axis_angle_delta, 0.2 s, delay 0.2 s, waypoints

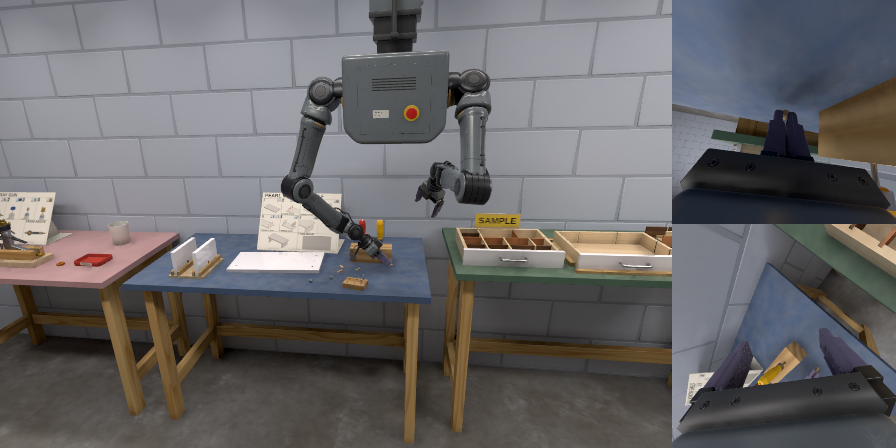R 313 -131 263, 50 22 -84, -55 -67 -50, 94. L 208 31 38, 16 -68 -72, 97 23 0, 6. Base. Camera -1364 -52 748, 93 18 -32, 18 -98 -4

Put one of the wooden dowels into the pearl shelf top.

right position: 0.0 0.0 0.0
left position: 0.6 8.4 3.0; rotation: 0.96 -0.26 -0.07 21.0; gripper: 0.0
base: 0.0 0.0 0.0
